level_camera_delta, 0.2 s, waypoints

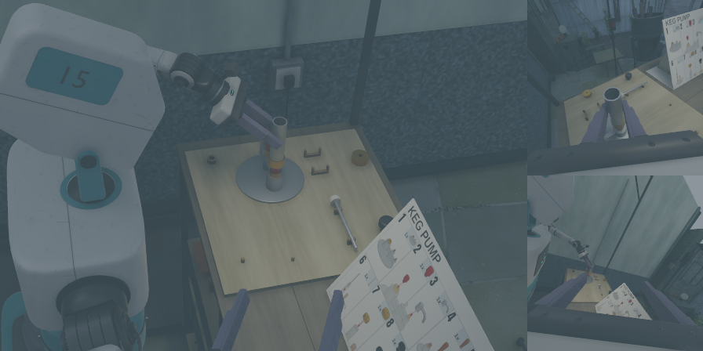R 87 889 657, 26 13 96, 93 -31 -21, 128. L 99 1182 1335, 80 59 -13, -16 0 -99, 33. Base. Camera 2212, 4 70 71, 100 -6 0

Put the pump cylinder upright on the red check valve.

R500500500 L500508499500500500490 B500500500
